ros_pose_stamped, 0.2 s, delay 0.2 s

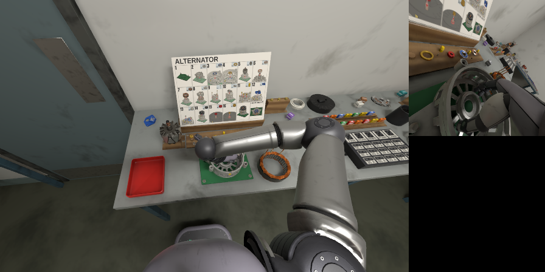R 391 -124 54, 2 1 -100, 27 -96 -1, 64, tips 13 1 104, 20 77 105, 5 77 105, -8 34 53. Base. Head -6 54. Camera 123 -9 616, 58 -6 -81, -10 -100 0
pose: {position: {x: 0.3908, y: -0.1238, z: 0.0535}, orientation: {x: -0.991, y: -0.136, z: -0.009, w: 0.005}}
gripper: {position: 0.0640}
thumb: {thumb_x: 0.0125, thumb_y: 0.0007, thumb_z: 0.1045}
index: {index_x: 0.0199, index_y: 0.0770, index_z: 0.1054}
middle: {middle_x: 0.0048, middle_y: 0.0775, middle_z: 0.1053}
ring: {ring_x: -0.0083, ring_y: 0.0339, ring_z: 0.0525}
base: {forward: 0.0000, left: 0.0000, turn_left: 0.000}
head: {pan: -0.098, tilt: 0.949}

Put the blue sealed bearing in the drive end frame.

pose: {position: {x: 0.3915, y: -0.1238, z: 0.0679}, orientation: {x: -0.991, y: -0.136, z: -0.009, w: 0.005}}
gripper: {position: 0.0626}
thumb: {thumb_x: 0.0125, thumb_y: 0.0019, thumb_z: 0.1045}
index: {index_x: 0.0199, index_y: 0.0769, index_z: 0.1054}
middle: {middle_x: 0.0048, middle_y: 0.0772, middle_z: 0.1052}
ring: {ring_x: -0.0082, ring_y: 0.0338, ring_z: 0.0551}
base: {forward: 0.0000, left: 0.0001, turn_left: 0.000}
